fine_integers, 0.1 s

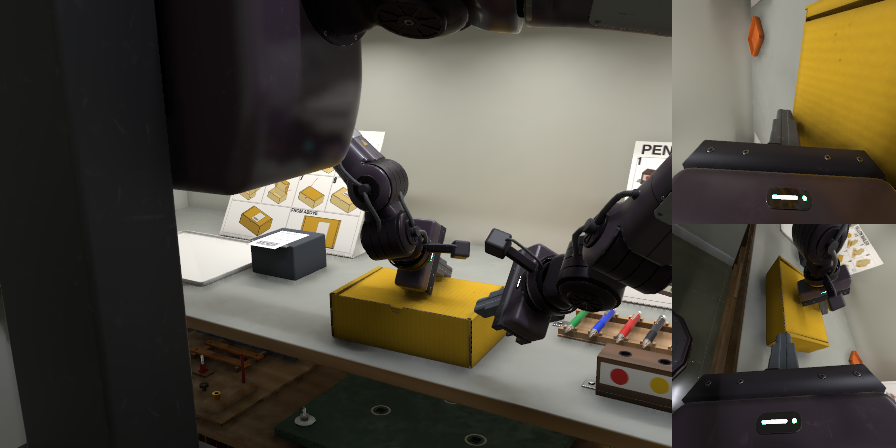R 381 -153 915, 43 77 -48, 74 0 67, 0. L 577 5 885, 86 0 -52, -52 -1 -86, 0. Base. Camera -448 -498 1264, 79 56 -25, 57 -82 -5
38130,-15261,91525,-14946,-21480,-15487,0,57733,521,88477,-16016,15912,-9048,0,0,0,0

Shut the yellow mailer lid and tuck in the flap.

38205,-15236,91523,-14919,-21495,-15484,0,57724,601,88099,-15884,15840,-9112,4,-2,10,-3
